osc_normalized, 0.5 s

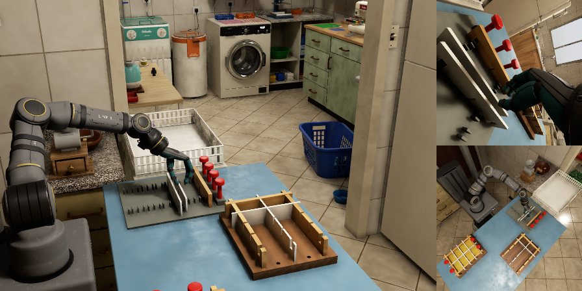R 469 265 85, 3 -34 -94, 100 0 3, 16, tips 13 25 105, 20 54 105, 5 53 105. Base. Camera 190 -1015 752, 28 88 -39, 95 -31 -2

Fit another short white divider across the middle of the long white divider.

[0.013, 0.031, -0.093, -0.011, -0.010, 0.000, 0.77, 0.001, 0.031, -0.008, -0.003, -0.004, -0.001, 0.002, -0.015, -0.007, 0.000, 0.000, 0.000]
